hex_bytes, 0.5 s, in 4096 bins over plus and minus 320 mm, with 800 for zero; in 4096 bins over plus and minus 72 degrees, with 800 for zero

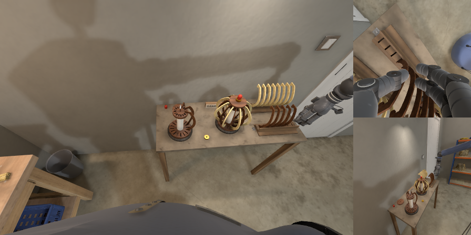R 706 689 507, -19 98 7, -57 -6 -82, 12, tips 0 -18 176, 15 16 178, -15 16 178. Base. Head 8 53. Camera 871, -1 80 60, 100 1 0

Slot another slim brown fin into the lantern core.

7D37B883A80680B7FFEC3800800800800800800800800800800800800800800
